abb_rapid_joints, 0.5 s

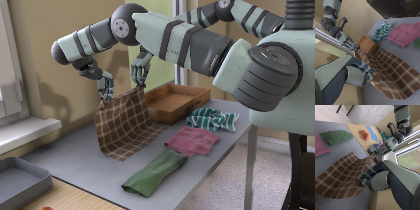R joints 119 16 28 61 -17 -58 -77, 604 -94 933, 5 5 -100, 0 100 5, 0, tips 12 37 102, 17 48 105, 3 46 105, -10 41 102. L joints 116 8 1 51 -61 -49 -42, 597 111 930, 3 -5 -100, -4 100 -5, 0, tips 13 -39 102, 18 -47 105, 3 -46 104, -10 -42 103. Torso joints 643. Base. Camera -79 778 1223, 54 -77 -33, -82 -56 -4
T_ROB_R: MoveAbsJ [118.7,15.6,27.6,60.7,-16.6,-58.1,-76.7], vmax, fine, tool0;
T_ROB_R: g_MoveTo 0.0;
T_ROB_R: Set_thumb [12.3,37.1,102.3];
T_ROB_R: Set_index [17.4,47.6,105.2];
T_ROB_R: Set_middle [3.2,46.0,105.0];
T_ROB_R: Set_ring [-10.4,41.2,101.7];
T_ROB_L: MoveAbsJ [116.5,8.5,1.1,51.0,-61.3,-48.9,-41.9], vmax, fine, tool0;
T_ROB_L: g_MoveTo 0.0;
T_ROB_L: Set_thumb [12.6,-38.6,101.6];
T_ROB_L: Set_index [18.0,-47.5,105.3];
T_ROB_L: Set_middle [3.2,-46.2,104.4];
T_ROB_L: Set_ring [-10.4,-41.7,102.6];
Set_torso [642.6];
Set_base [0.0,0.0,0.0];

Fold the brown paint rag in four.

T_ROB_R: MoveAbsJ [111.7,13.4,26.7,53.8,-18.1,-54.3,-80.2], vmax, fine, tool0;
T_ROB_R: Set_thumb [14.9,52.7,95.1];
T_ROB_R: Set_index [16.7,35.1,100.0];
T_ROB_R: Set_middle [4.0,40.2,102.3];
T_ROB_R: Set_ring [-10.4,41.1,101.7];
T_ROB_L: MoveAbsJ [108.5,8.1,1.9,42.9,-58.2,-46.3,-46.7], vmax, fine, tool0;
T_ROB_L: Set_thumb [15.3,-52.1,95.0];
T_ROB_L: Set_index [17.2,-34.4,99.9];
T_ROB_L: Set_middle [3.9,-41.5,101.9];
T_ROB_L: Set_ring [-10.4,-42.4,102.5];
